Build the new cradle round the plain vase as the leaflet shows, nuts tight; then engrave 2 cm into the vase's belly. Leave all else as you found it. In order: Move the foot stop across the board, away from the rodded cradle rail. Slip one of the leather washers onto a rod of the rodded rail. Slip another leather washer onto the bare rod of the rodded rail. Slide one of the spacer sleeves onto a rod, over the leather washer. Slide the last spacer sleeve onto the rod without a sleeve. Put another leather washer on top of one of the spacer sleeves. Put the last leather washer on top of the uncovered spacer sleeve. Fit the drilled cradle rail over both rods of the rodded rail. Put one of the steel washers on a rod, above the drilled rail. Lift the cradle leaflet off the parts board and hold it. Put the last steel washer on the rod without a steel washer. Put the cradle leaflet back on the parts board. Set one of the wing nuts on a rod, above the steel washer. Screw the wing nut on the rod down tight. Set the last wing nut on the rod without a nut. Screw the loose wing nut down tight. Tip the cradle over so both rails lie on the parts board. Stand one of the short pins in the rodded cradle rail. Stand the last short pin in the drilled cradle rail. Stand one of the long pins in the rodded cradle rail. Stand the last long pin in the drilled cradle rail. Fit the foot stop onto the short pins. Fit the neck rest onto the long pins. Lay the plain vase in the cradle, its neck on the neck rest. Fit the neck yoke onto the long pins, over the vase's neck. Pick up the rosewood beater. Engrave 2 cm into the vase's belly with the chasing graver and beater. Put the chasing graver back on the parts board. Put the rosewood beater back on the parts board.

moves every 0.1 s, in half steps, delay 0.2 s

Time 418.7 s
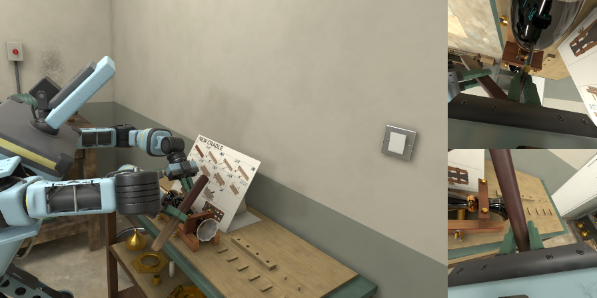C517 R475640500587549502540432439022e457583434 L479635534542566438583500556009e396607617

R550426428570538503500 L502502492
R541440444554528501500 L501502496
R515476480521510500500
hold
hold
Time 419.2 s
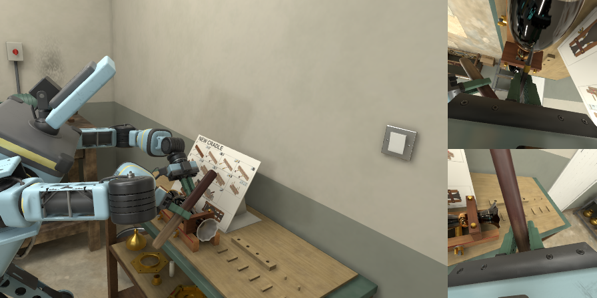C517 R480632492587550502529452417022e455584420 L479635533542566438583500556009e396607617

hold
hold
L500500500497500497500
R494506506492496499500 L497498501495500496500
R468542540458476499500
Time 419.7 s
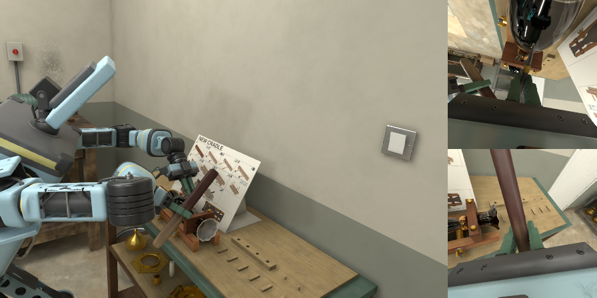C517 R480631492587550502529453416022e455584420 L479635534542566438583500556009e396607617

R446574571427458498500e516494629 L500500500498500499500
R457558558444466497500
R487514515485490500500
R523462461537518503500 L501500492
R550424428570538503500 L503500490
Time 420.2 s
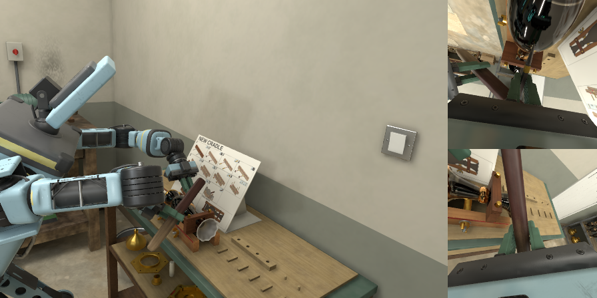C517 R473642503587548502541427445025e457583438 L478635535543564437583500556009e395608618

R542440442554530502500
R515478480521510500500 L500500500
hold
R499498502
hold
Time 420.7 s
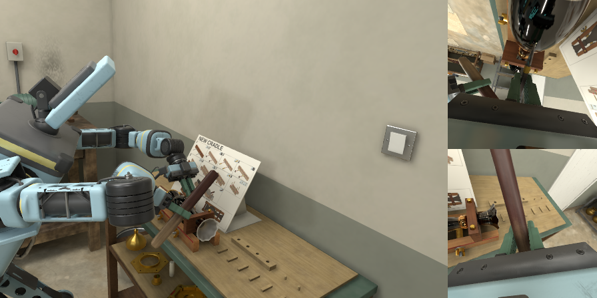C517 R480631492587550503529454416022e455583419 L479635533543564436583500556009e396609617

hold
R495506509492496499500 L501502503
R470544543456476499500
R445578573425460497500
R457558556444470497500 L499500502498500499500
